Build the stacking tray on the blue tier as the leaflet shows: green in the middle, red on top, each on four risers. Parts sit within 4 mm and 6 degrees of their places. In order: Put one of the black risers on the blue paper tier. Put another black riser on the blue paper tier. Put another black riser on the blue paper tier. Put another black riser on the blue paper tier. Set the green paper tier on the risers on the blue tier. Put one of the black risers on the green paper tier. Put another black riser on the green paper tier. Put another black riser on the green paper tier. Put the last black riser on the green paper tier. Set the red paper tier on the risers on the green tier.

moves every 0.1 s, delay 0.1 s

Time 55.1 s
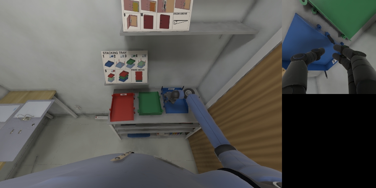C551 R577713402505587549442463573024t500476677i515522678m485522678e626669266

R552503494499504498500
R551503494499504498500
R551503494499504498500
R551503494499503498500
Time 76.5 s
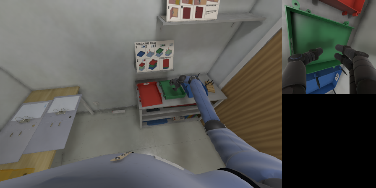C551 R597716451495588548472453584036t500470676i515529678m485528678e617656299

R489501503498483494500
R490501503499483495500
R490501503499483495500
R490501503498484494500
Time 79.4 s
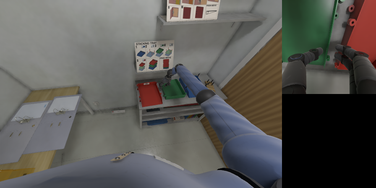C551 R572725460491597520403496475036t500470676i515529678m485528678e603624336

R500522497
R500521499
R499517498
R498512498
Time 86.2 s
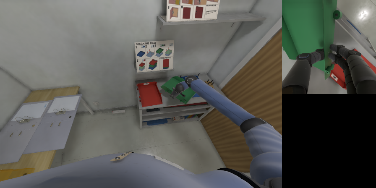C551 R593704409515588545434543438000t500488677i515511678m485508677e652631291

R542492477500479499500
R541492486500478500500
R542493493501477500500t500524486i500483493
R543494497502476500500
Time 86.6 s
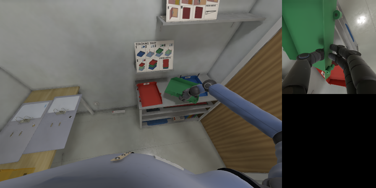C551 R611702401500589546457541420000t500488677i515510678m485508677e670619272

R545494500502476500500
R548493504502477500500
R548493509502478500500
R550494513501478500500
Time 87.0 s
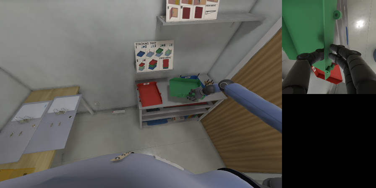C551 R630701402484589543487541410000t500488677i515511678m485509677e679609263

R550494517501478499500
R547494519502479499500
R542494520502482500500
R536494518501485500500
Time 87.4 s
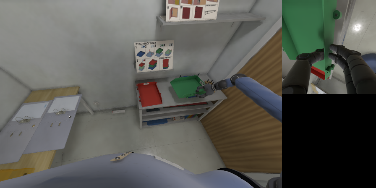C551 R652700409470589535517541411000t500488677i515511678m485509677e678603270

R529494516501488499500
R522495513502490499500t500525486m500488496
R516495509502493499500
R510496505501496499500
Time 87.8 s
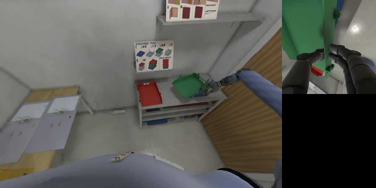C551 R664699416464589530533542415000t500488677i515511678m485509677e674600284

R504496502501498500500
hold
hold
R498497499502500501500
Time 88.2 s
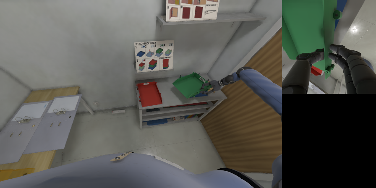C551 R666698417464589528536541416000t500488677i515511678m485509677e672598288

hold
hold
hold
R499497499502500501500
hold
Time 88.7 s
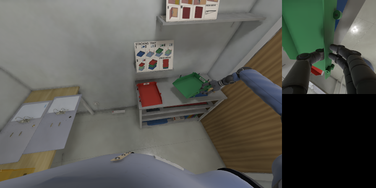C551 R666699417463588529535542416000t500488677i515511678m485509677e672598288

R500497498
R500497497 B499499501
R500497496502501501500 B499499502
R501496496 B499498503
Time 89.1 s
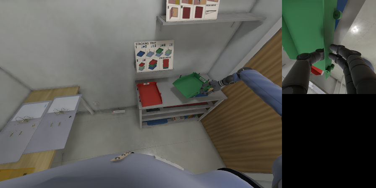C551 R666699416463588529535542416000t500488677i515511678m485509677e672598287

R502497495 B499497504
R502498495501501500500 B499497505
R503498494 B499497505
R503497494502501501500 B499496505
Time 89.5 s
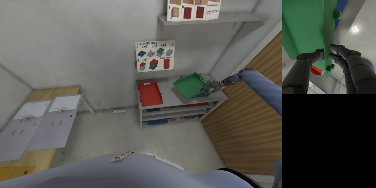C551 R668699415464588530534542416000t500488677i515511678m485509678e673599285

R503496493502501501500 B499495506
R503497492501502501500 B499495508
R504497492 B498495508
R505497491502502500500 B498494508
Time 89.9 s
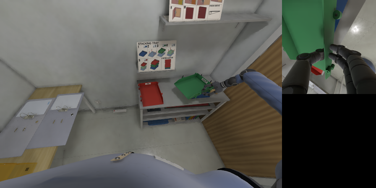C551 R670699413464588530532542415000t500488677i515511678m485509678e675599282

R506496490502502500500 B498494509
R506497490501502501500 B498493510
R505497490501502501500 B498492510
R506497489502502501500 B498492511
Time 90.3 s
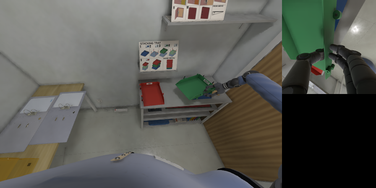C551 R673698409465588531529542414000t500488677i515511678m485509678e677598278

R507497488502502500500 B497492512
R507497487501502500500 B497492513
R507496486501503501500 B497491513
R507496487502503501500 B497490513
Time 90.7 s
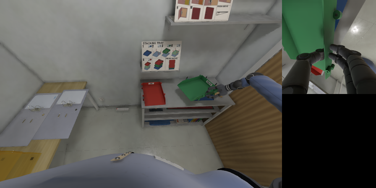C551 R676698404466588533526542413000t500488677i515511678m485509678e679598272

R508498485502503500500 B497490514
R509498484501503500500 B497490515
R507497484502503501500 B497489515
R508497484502503501500 B497489516
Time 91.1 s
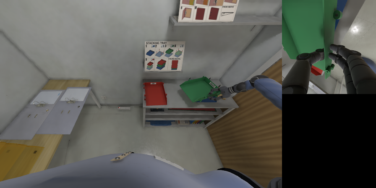C551 R680698398468588534522542412000t500488677i515511678m485509678e682596265

R509497482502503501500t500525485i500484493m500489495 B497489517
R508497482501503500500 B496488517
R509497481501503500500 B496487517
R509497481502503501500 B497487518
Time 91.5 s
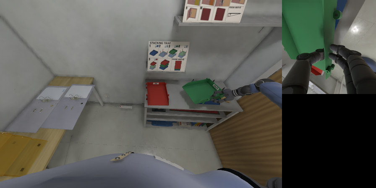C551 R684699391470588536518542411000t500488676i515511678m485509677e685595256

R509498480502504501500 B496487519
R508497481502504500500 B496487519
R508496479501504500500 B496487519
R509496478501504501500 B496486520
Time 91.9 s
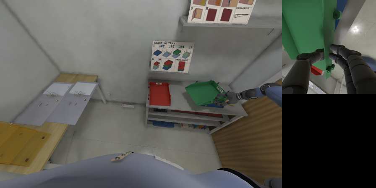C551 R689698383472588538513543410000t500488676i515511678m485510677e687592247

R508498477502504501500 B496486520
R509498477502504500500 B496485521
R508498477502504500500 B495485521
R508497477502504500500 B495485521
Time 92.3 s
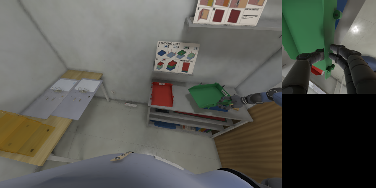C551 R693699373474588540507543410000t500488676i515511678m485510677e690587238

R507496475501504500500 B496485522
R507496476501504501500 B496485522
R507498475502505501500 B495484522
R506498475502505500500 B495484522
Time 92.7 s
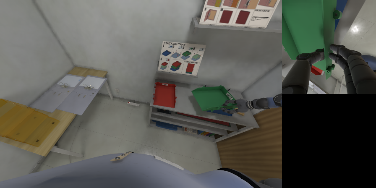C551 R697699363476588541501542409000t500488676i515511678m485510677e692581229

R507497474502504500500 B496484523
R506497473501504500500 B495484523
R505497473501504500500 B495484523
R505497473502505500500 B495484523
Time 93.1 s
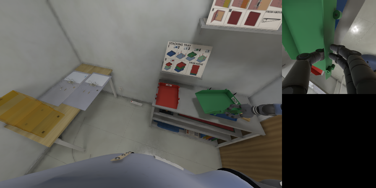C551 R700699352480588542495542409000t500488676i515512678m485510677e693573220

R505497473502505500500 B495483524
R505497472501505500500 B495483524
R504497473501504500500 B495483524
R503498473502504500500 B496484523
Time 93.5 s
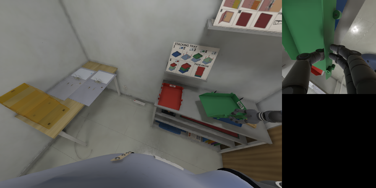C551 R703699341483588544488542410000t500489676i515512678m485510677e693562213

R503497472502505500500 B495483524
R502497471502505500500 B495483524
R502497472502505500500 B495483524
R501498472501504500500 B495483524
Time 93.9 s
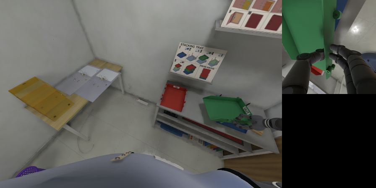C551 R705699329486588545482543411000t500489676i515512678m485510677e693551207

R501497473501504500500 B495484524
R500497472502505500500 B495484523
R500497472502505500500 B495483523
R500497472502505500500 B496483524
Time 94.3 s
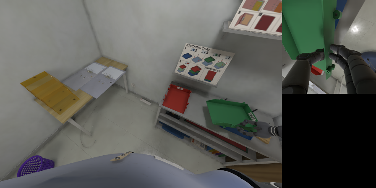C551 R706699317489588546476542413000t500489676i515512678m485510677e692542204

R499498472501505500500 B495483524
R498498472501504500500 B495484523
R498497473502504499500 B495484523
R497496473502505499500 B495484523
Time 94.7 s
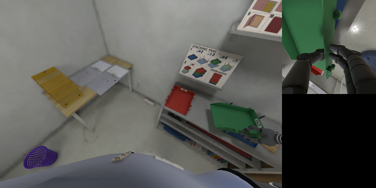C551 R706699305492588546469542415000t500489676i515512678m485510677e690533201

R497497473501505500500 B496484523
R497498473501504500500 B496484523
R497499474502504500500 B495484522
R496498473502504499500 B495484522
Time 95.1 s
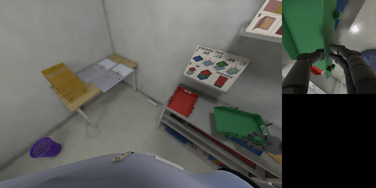C551 R705699294495588547463542417000t500489676i515512678m485510677e689527200

R495497474501504499500 B496485522
R494497475501505499500 B496485522
R494497476502504500500 B495485521
R495497475502504500500 B495485521
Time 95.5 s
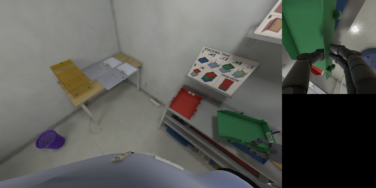C551 R703699283499588547458542420000t500489676i515512678m485510677e688521199

R494498475501504499500 B496485521
R494498477501504499500 B496486520
R494497478501504499500 B496486520
R493497478502504499500 B496486520
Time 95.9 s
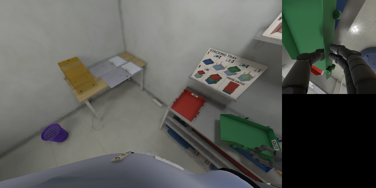C551 R701699273502588547453542422000t500489676i515512678m485510677e686518198

R493498479502504500500 B496487519
R493498478501504500500 B496487519
R493497479501503499500 B496487518
R493498481502503499500 B496488517
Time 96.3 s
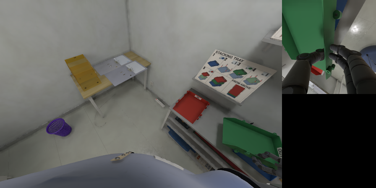C551 R699698263504588547448542425000t500489676i515512678m485510677e686515197

R493498481501504499500 B497488517
R493497481501504499500 B497488517
R493497482501503499500 B496489516
R492498483502503499500 B496489516
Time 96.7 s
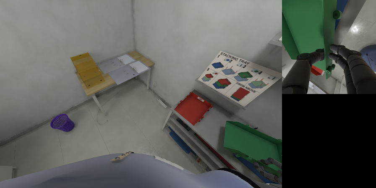C551 R696698255507588546445542428000t500489676i515512678m485510677e685513197

R492498483502503499500 B497489515
R493498484501502499500 B497490514
R493498485501502499500 B497491514
R492497486501503499500e500504496 B497491513
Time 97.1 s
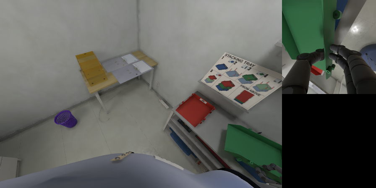C551 R694699248509588546442542430000t500489676i515512678m485510678e685513197

R493497487501503499500e500504495 B498491512
R494498487502502499500 B498491512
R494498487502502499500 B497492512
R494498488501502499500 B497493511
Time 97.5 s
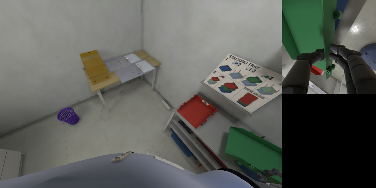C551 R691698243511588546439543433000t500489676i515512678m485510678e685512196

R493497489501502499500 B498493510
R494497491501502499500 B498493509
R495498491501502499500 B498494509
R495498491501502499500 B499494508
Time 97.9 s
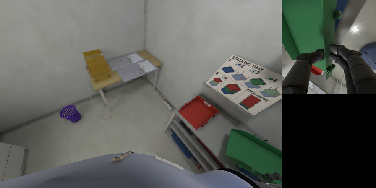C551 R689698238512588545437542435000t500489676i515512678m485510678e685512196

R495498492 B499495507
R496498493501501499500 B498496507
R495498493 B498496507
R496497494502501499500 B499496505
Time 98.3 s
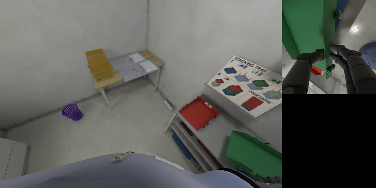C551 R688698235513588545436542436000t500489676i515512678m485510678e685512196

R497497496 B499497504
R497498497501501499500 B499497504
R496498496 B500497503
B500498502
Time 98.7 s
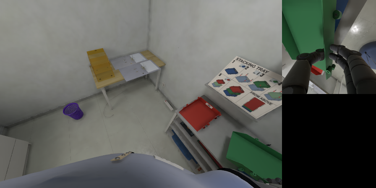C551 R687698233514588545435542437000t500489676i515512678m485510678e685513196

R498498498 B499499502
hold
hold
hold
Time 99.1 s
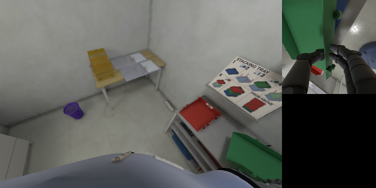C551 R686698232513588545435542437000t500489676i515512678m485510678e685513196

hold
R507498497501497499500
R515498493501494499500
R524498489501491499500
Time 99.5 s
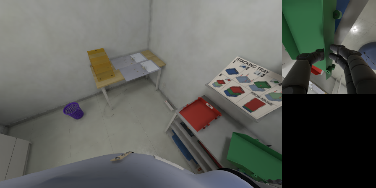C551 R689698232512588545437542435000t500489676i515512678m485510678e686513196

R530498487502488498500
R538498486502484498500
R544499485501481499500
R548498486501479499500
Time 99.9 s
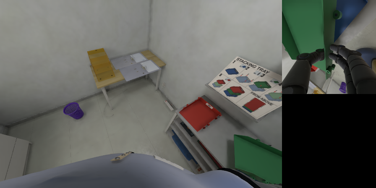C551 R703699226503588547452543423000t500489676i515512678m485510678e686513198

R548498488502478498500t500525485m500488496
R547498490502478498500
R547499493502477499500
R548498495502477499500
